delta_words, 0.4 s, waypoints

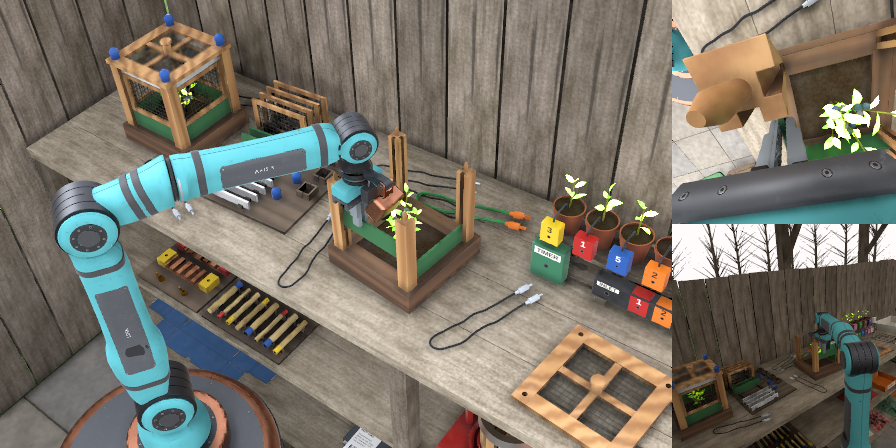R -55 1270 1356, 0 100 0, 71 0 70, 8. Base. Camera 2298, -6 69 73, 100 9 0

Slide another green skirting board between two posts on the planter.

R down 13 cw 16 open 15 B500500500
